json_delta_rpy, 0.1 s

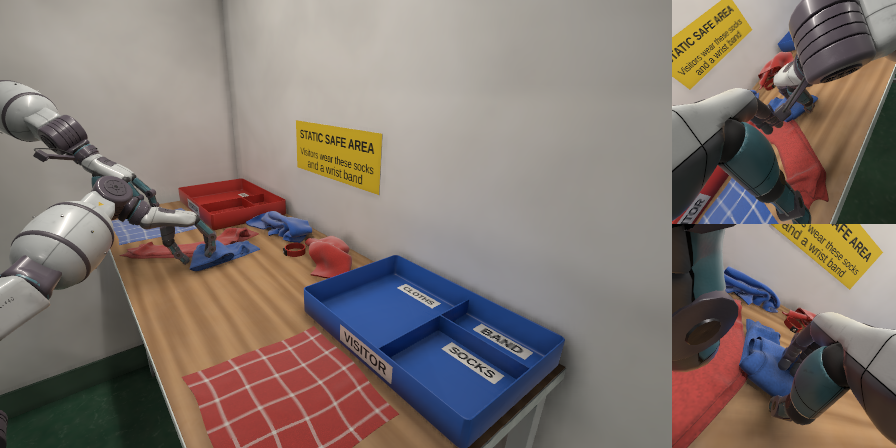R 588 87 34, 26 -8 -96, 93 -25 28, 42, tips 22 27 153, 30 89 155, 6 89 154. L 451 253 131, 7 -5 -100, -82 57 -8, 119, tips 21 14 152, 30 -130 153, 6 -130 154. Base. Camera 382 -884 477, 54 76 -36, 82 -57 1

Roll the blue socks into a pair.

{"right": {"position": {"x": -0.3, "y": -0.2, "z": -1.3}}}
